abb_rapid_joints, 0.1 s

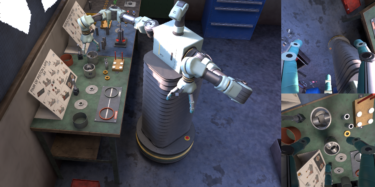R joints 66 81 -57 98 130 -123 -34, 400 -528 196, 0 0 -100, -5 100 0, 108, tips 0 -62 147, 54 31 146, -54 31 146. L joints 136 73 -98 123 -117 147 -49, 305 367 385, 0 0 -100, 72 -70 0, 142, tips 0 82 147, 71 -41 147, -71 -41 147. Torso joints 389. Base. Camera 1038 927 1390, -42 -53 -73, -80 60 2
T_ROB_R: MoveAbsJ [65.7,80.6,-56.9,97.6,130.2,-123.4,-34.2], vmax, fine, tool0;
T_ROB_R: g_MoveTo 107.7;
T_ROB_R: Set_thumb [0.0,-61.6,146.6];
T_ROB_R: Set_index [53.6,31.0,146.5];
T_ROB_R: Set_middle [-53.6,31.0,146.5];
T_ROB_L: MoveAbsJ [136.2,73.3,-98.2,122.8,-117.5,147.0,-48.7], vmax, fine, tool0;
T_ROB_L: g_MoveTo 142.1;
T_ROB_L: Set_thumb [0.0,82.0,146.6];
T_ROB_L: Set_index [71.1,-41.1,146.5];
T_ROB_L: Set_middle [-71.1,-41.0,146.5];
Set_torso [389.0];
Set_base [0.0,0.0,0.0];

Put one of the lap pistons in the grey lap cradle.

T_ROB_R: MoveAbsJ [64.7,81.3,-59.4,98.3,127.0,-118.2,-12.1], vmax, fine, tool0;
T_ROB_R: g_MoveTo 107.8;
T_ROB_R: Set_index [54.0,30.7,146.4];
T_ROB_R: Set_middle [-54.1,30.6,146.4];
Set_base [0.0,0.1,0.0];
